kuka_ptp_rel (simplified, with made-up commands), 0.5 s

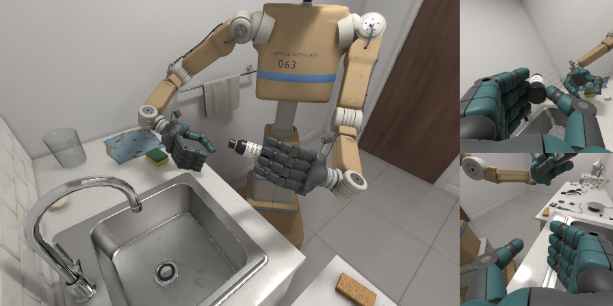R joints -8 55 88 126 -72 -3, 413 -349 140, 31 88 -36, 94 -34 -1, 53, tips 0 -41 180, 43 38 184, 14 38 184, -14 38 184, -43 38 184. L joints 35 -4 56 109 -80 -34, 563 -130 278, -2 -95 32, -88 -13 -45, 30, tips 0 32 180, 43 -24 183, 14 -24 183, -14 -24 183, -43 -24 183. Torso joints 679. Camera 1062 -185 673, -78 -8 -62, -11 99 2

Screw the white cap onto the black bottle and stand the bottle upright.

R: PTP_REL {A1 3.67, A2 7.65, A3 10.19, A4 -26.11, A5 -10.10, A6 -4.40}
R: GRIP(52.6)
L: PTP_REL {A1 -1.52, A2 -1.60, A3 0.19, A4 3.41, A5 0.21, A6 -25.72}
L: GRIP(15.5)
